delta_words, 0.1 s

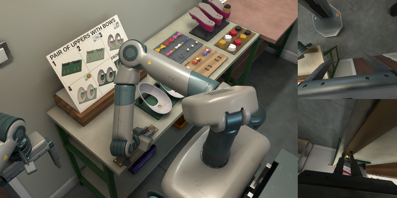R 2 1049 731, 39 60 70, -87 0 49, 21. L -328 793 375, 0 100 0, -65 0 -76, 128. Base. Camera 1072, 0 75 66, 100 0 0

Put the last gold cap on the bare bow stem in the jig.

R up 1 close 12 L right 0 B500500500
